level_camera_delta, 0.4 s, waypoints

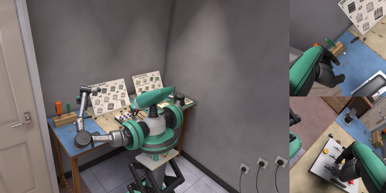R -11 983 1536, -3 100 1, -73 -1 -68, 3, tips 16 32 125, 16 57 126, 6 45 63, -10 43 56, -22 42 51. L -387 772 1265, 0 100 0, 51 0 -86, 15, tips 15 -26 124, 15 -68 125, 6 -44 74, -9 -40 66, -21 -39 60. Base. Camera 1065, 4 45 89, 100 -8 0

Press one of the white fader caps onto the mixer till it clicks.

R501508500500497500497t501510497i502492497m500500500r500500500l500500500 L500500500500500500501t500501500i500499501m500500500r500500500l500500500 B500500499
